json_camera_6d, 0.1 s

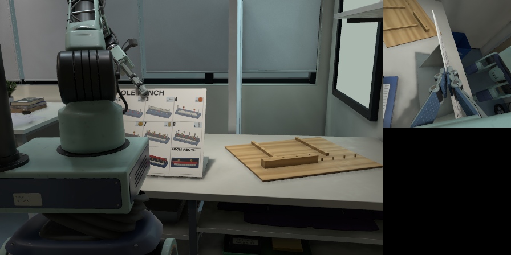R -168 -128 1218, 59 74 -31, -17 -26 -95, 2. Base. Camera 439, -2 -97 -25
{"arm": {"position": [-0.168, -0.128, 1.218], "rotation": [0.787, -0.617, 0.031, -0.167, -0.260, -0.951], "gripper": 0.002}, "base": [0.000, 0.000, 0.000]}

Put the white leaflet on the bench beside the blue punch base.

{"arm": {"position": [-0.168, -0.124, 1.218], "rotation": [0.787, -0.617, 0.033, -0.167, -0.264, -0.950], "gripper": 0.000}, "base": [0.000, 0.000, 0.000]}
